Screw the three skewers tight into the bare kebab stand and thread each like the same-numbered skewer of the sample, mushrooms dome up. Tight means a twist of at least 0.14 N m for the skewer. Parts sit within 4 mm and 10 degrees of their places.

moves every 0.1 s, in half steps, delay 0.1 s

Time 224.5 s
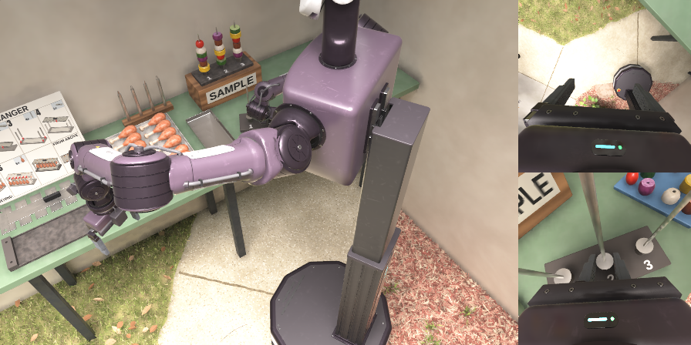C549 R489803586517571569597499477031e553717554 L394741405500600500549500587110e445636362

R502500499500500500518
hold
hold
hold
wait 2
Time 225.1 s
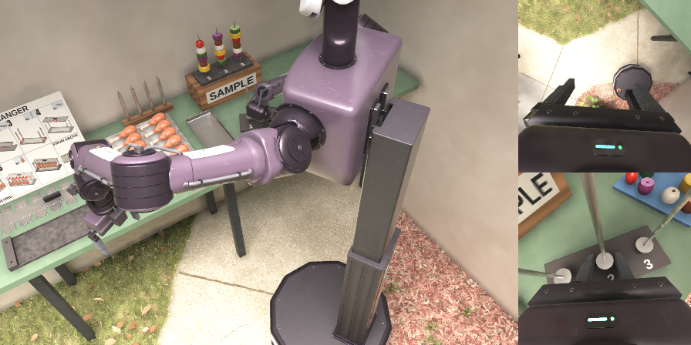C549 R489803585517571568597499477046e553717554 L394742405500600500549500587110e445636362

hold
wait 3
R504498501
hold
hold
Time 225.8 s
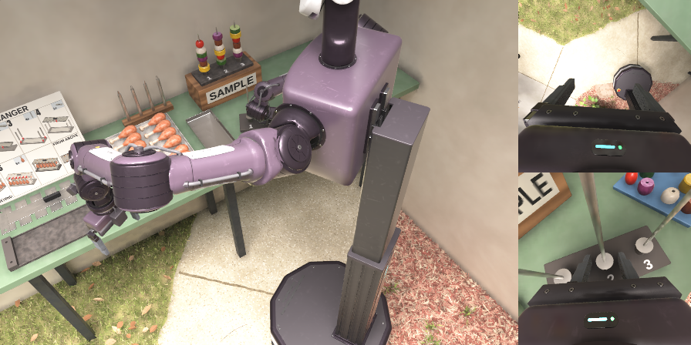C549 R490803586517571569597499477049e553717554 L394742405500600500549500587110e445636362

R500498500501494502500
R500498500501486504500
R501498502501476502500
R500500500500468500500
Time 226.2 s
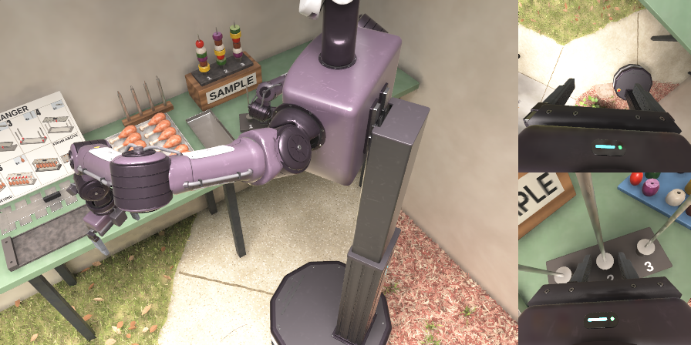C549 R489803586511571570599501484049e554715556 L394742405500600500549500587110e445636362

R500500500500464500500
R502498499500464500500
R502498499498472501500
R502500499498482501500
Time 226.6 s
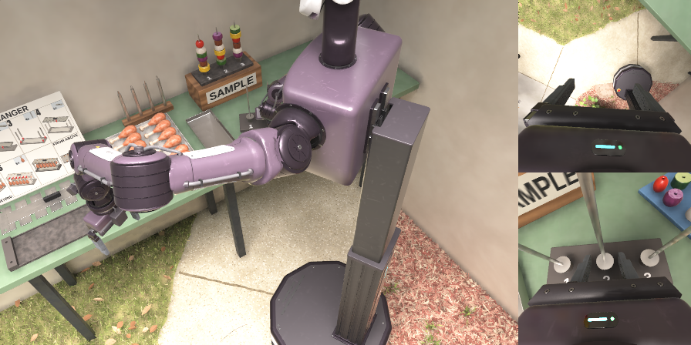C549 R489803586492571570599500510049e555704564 L394741405500600500549500587110e445636362

hold
R502500499500498500500
hold
R502498499500500500460
R502498499500500500460
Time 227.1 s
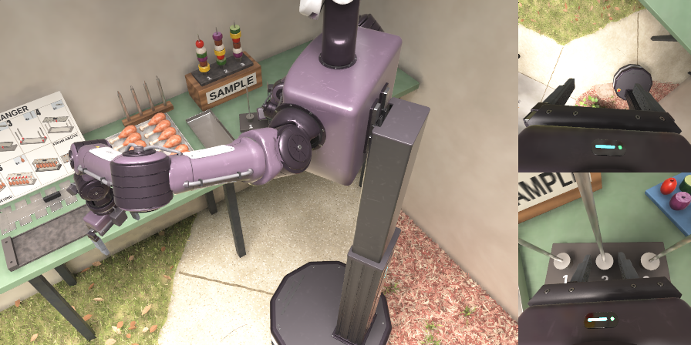C549 R489803586489571569599500516049e556701566 L394742405500600500549500587110e445636362

R502500499500500500460
hold
hold
R502498499501500502460
R502498499501500502468
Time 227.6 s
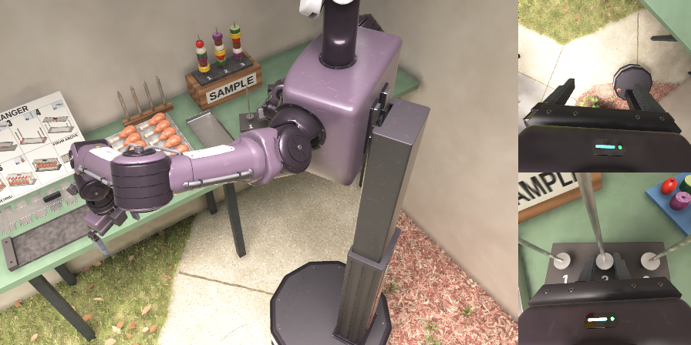C549 R489803586488571570599500516031e555701566 L394741405500600500549500587110e445636362

hold
R502498499500504500500
R502498499500510500500
R502498499500518500500
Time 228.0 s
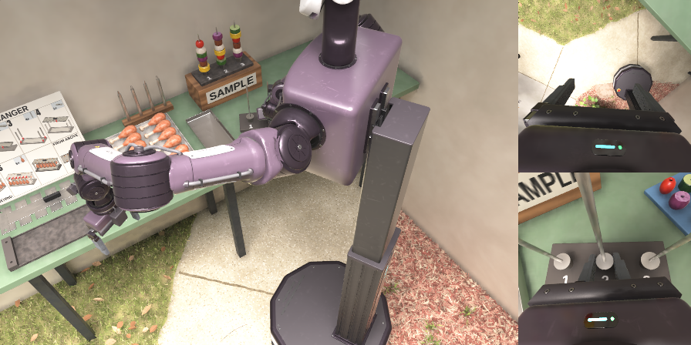C549 R489803586490571570599500514031e555701566 L394741405500600500549500587110e445636362

R502498499500526500500
R504498499500530500500
R504498499501532502500
R504498499501532502500
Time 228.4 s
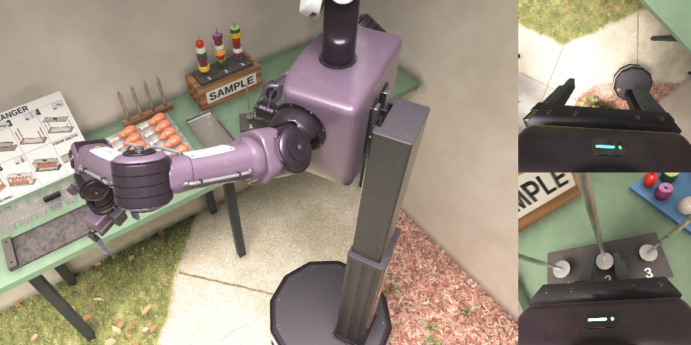C549 R489803586504571570600500493031e555709561 L394741405500600500549500587110e445636362

R504498499500532500500
R504498499500528500500
R504498499500522500500
R504498499500514500500
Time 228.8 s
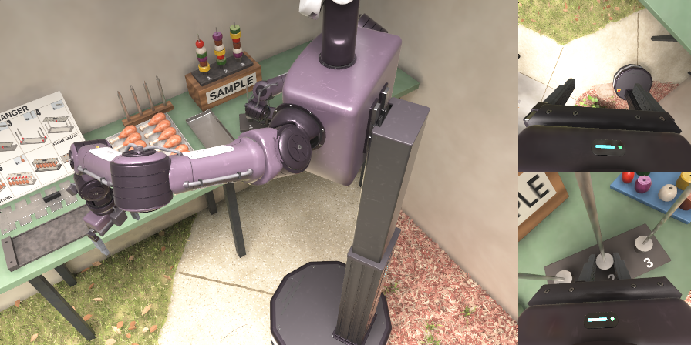C549 R489803586520571567596500471031e552718554 L394742405500600500549500587110e445636362

hold
hold
R502498499502500499518
hold
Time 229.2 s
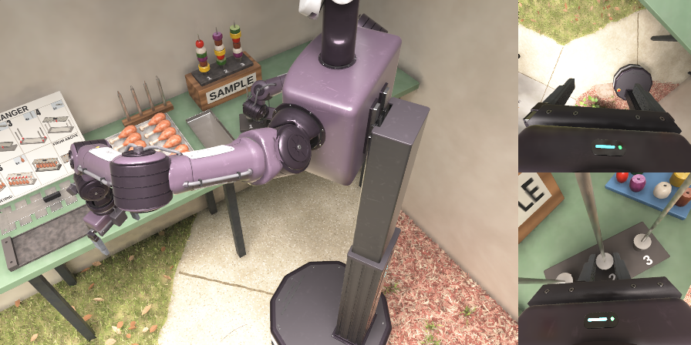C549 R490803586523571566594500467031e551720552 L394742405500600500549500587110e445636362

hold
hold
hold
hold
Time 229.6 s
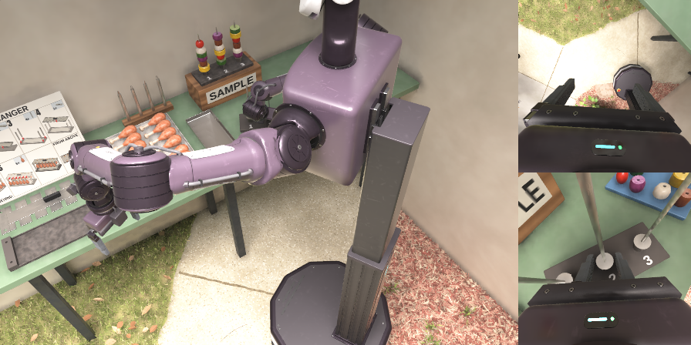C549 R490803586523571567594500467046e551720552 L394741405500600500549500587110e445636362

hold
hold
R502498499498492501500
R500498500500482500500
R501498502501468502500
